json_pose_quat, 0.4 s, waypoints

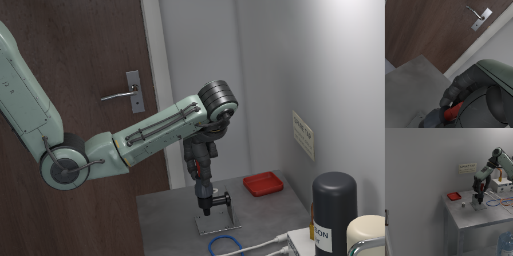R 482 172 139, 0 0 -100, -27 96 0, 26, tips 21 33 149, 31 78 150, 8 79 150, -14 51 67. Camera 467 -1144 821, 1 92 -39, 99 -6 -12
{"arm": {"position": [0.482, 0.172, 0.139], "rotation": [0.001, -0.138, 0.990, 0.002], "gripper": 0.026, "thumb": [0.021, 0.033, 0.149], "index": [0.031, 0.078, 0.150], "middle": [0.008, 0.079, 0.150], "ring": [-0.014, 0.051, 0.067]}}

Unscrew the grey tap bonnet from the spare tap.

{"arm": {"position": [0.483, 0.172, 0.140], "rotation": [-0.001, -0.135, 0.991, 0.001], "gripper": 0.030, "thumb": [0.021, 0.031, 0.149], "index": [0.031, 0.079, 0.150], "middle": [0.008, 0.081, 0.150], "ring": [-0.014, 0.050, 0.069]}}
